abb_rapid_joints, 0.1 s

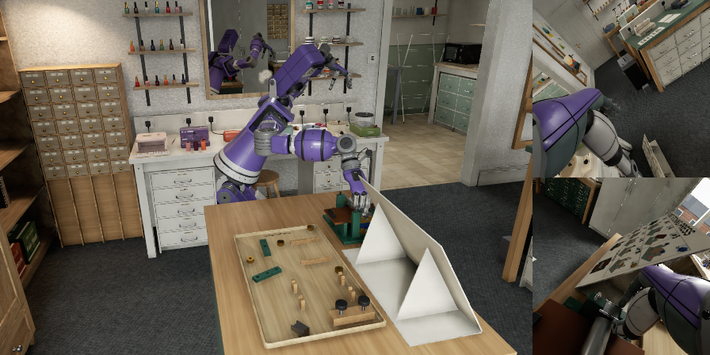R joints 79 95 -47 86 60 -75 70, 416 -669 972, 4 1 -100, 29 -96 0, 13, tips 14 28 124, 15 67 126, 7 45 62, -10 43 56. L joints 146 78 -62 112 84 -114 47, 402 381 1205, 0 0 -100, -94 -34 0, 96, tips 15 12 123, 21 -106 124, 4 -106 125, -13 -107 122. Torso joints 375. Base. Camera 241 -1890 1580, -11 92 -37, 99 11 -2
T_ROB_R: MoveAbsJ [78.7,95.4,-47.3,85.8,59.9,-74.6,69.9], vmax, fine, tool0;
T_ROB_R: g_MoveTo 13.1;
T_ROB_R: Set_thumb [14.3,28.2,123.8];
T_ROB_R: Set_index [14.9,67.2,125.5];
T_ROB_R: Set_middle [6.5,45.4,62.2];
T_ROB_R: Set_ring [-10.1,42.6,55.5];
T_ROB_L: MoveAbsJ [145.9,77.6,-62.5,112.2,84.4,-113.9,47.3], vmax, fine, tool0;
T_ROB_L: g_MoveTo 96.0;
T_ROB_L: Set_thumb [15.1,12.0,123.1];
T_ROB_L: Set_index [21.1,-105.7,124.2];
T_ROB_L: Set_middle [4.0,-106.2,125.3];
T_ROB_L: Set_ring [-12.5,-106.9,121.6];
Set_torso [374.7];
Set_base [0.0,0.0,0.0];

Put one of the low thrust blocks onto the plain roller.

T_ROB_R: g_MoveTo 17.6;
T_ROB_R: Set_thumb [14.3,24.6,123.8];
T_ROB_R: Set_index [14.9,69.5,125.5];
T_ROB_R: Set_middle [6.5,44.9,63.7];
T_ROB_R: Set_ring [-10.1,42.2,57.0];
